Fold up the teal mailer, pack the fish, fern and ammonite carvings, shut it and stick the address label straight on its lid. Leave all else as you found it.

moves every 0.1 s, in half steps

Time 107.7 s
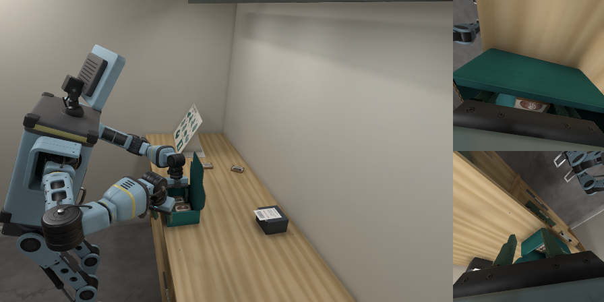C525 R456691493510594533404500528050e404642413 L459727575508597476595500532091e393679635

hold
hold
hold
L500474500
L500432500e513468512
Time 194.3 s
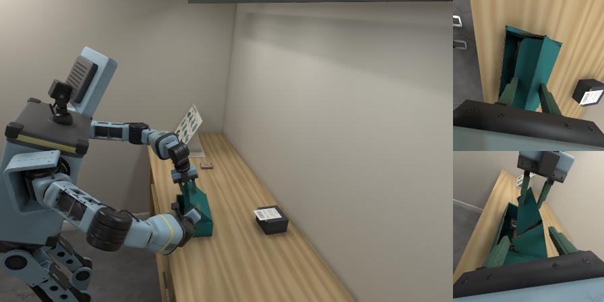C525 R480695516504525597570430515080e433641413 L477693547527596506594473520043e406644595

R497480422
R494470422 L496508499502500491500
R490462437 L491516498503500482500
R492472464 L487524497505500474500
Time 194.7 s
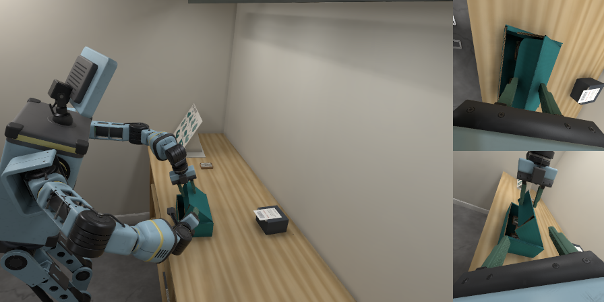C525 R479688500504525597570430514080e425637404 L476694546533594507592466519043e405645598

R497490488 L486528499506500469500e490512536
L487532497506500469500e491514531
R502500501 L488530499505500471500e493516522
L490528497504500475500
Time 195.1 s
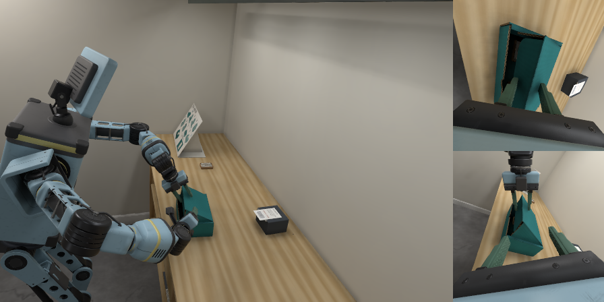C525 R479687498504525597570430515080e424636403 L473700546553584511582446517043e404648605

L494520498503500480500
L496518499504500485500
L496514499503500490500
L497508500500500493500
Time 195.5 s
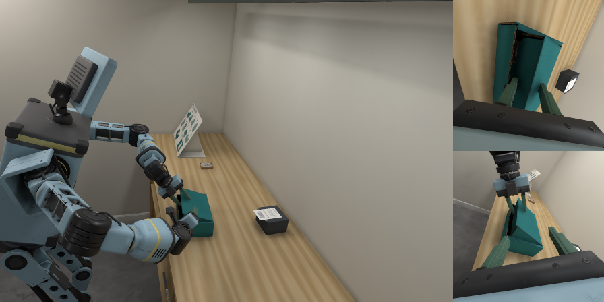C525 R479687498504525597570430515080e424635403 L472704546563576513575435516043e403651606

hold
hold
L497502500495500529503
L490504500492500557511
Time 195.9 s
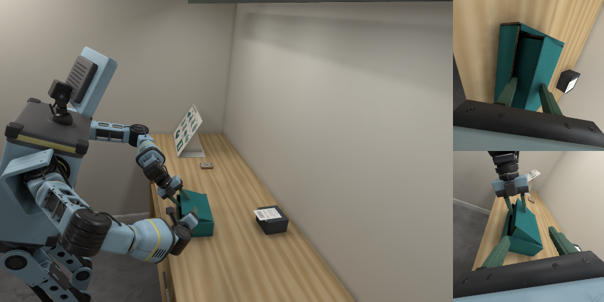C525 R479687498504525597570430515080e424635403 L472705546559580512579440517047e403651606

L487504497488500561500
L482510494489500554511
L479516494489500544500
L481518495490500536508
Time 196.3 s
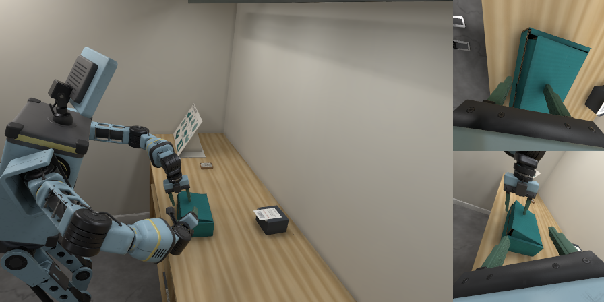C525 R479687499504525597570430515080e424635403 L468706545522597504595477520065e405651600

L484520498495500529500
L490520497496500525503
L492522497498500516500
L496520499498500509500
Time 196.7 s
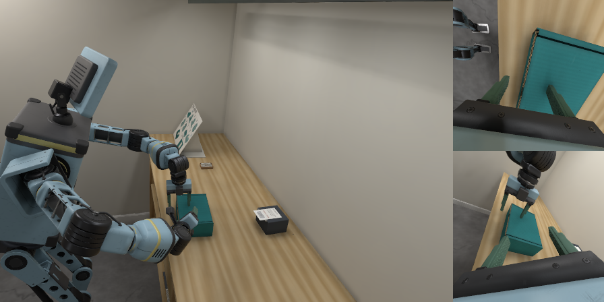C525 R479687499504525597570430515080e424635403 L466710544506600501598494520077e405653594

L497514500
L497514500
hold
L497512500
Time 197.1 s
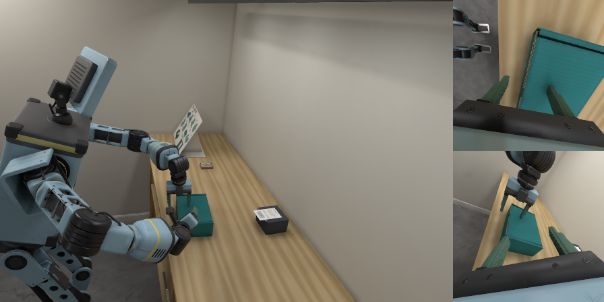C525 R478687498504525597570430515080e424635403 L466711544505600501598495521077e405653594

L496492499
L493470500e504480505
L493450500e504468508
L493448500
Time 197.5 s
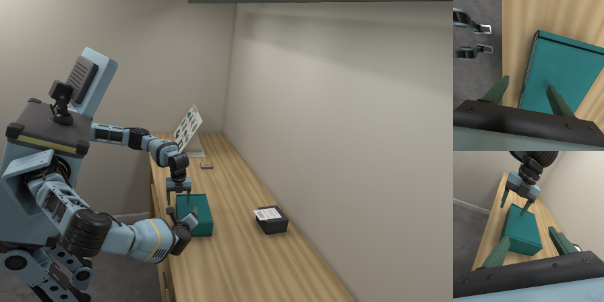C525 R479687499504525597570430515080e424636403 L465705544504600501598496521077e406650596

L496468499
hold
L502500501
hold
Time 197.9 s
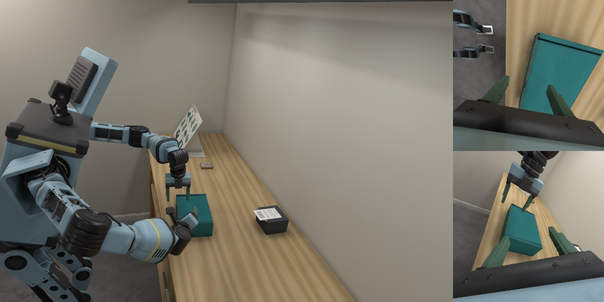C525 R479687498504525597570430515080e424636403 L464701544503600501598496521077e406648596

hold
hold
R518498516512508524460 L493498535493492500460
R533496533523516545460 L484496571487484497460
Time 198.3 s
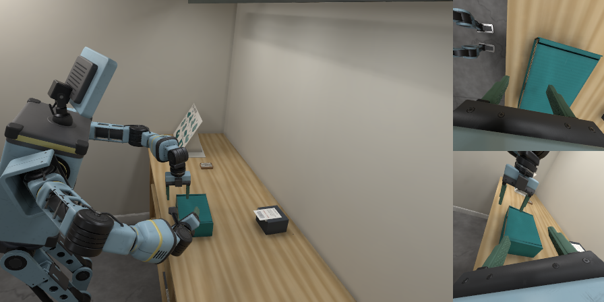C525 R481687500505520598578438508071e425636404 L463701549504600498597497524070e405649599

R540496543527518553460 L481496591484480498460
R540492543527518553471 L480496588483480499460
R541494539529518555500 L480494583483480499460e456510590
R543496536529520555500 L482494577486482499473e455506579
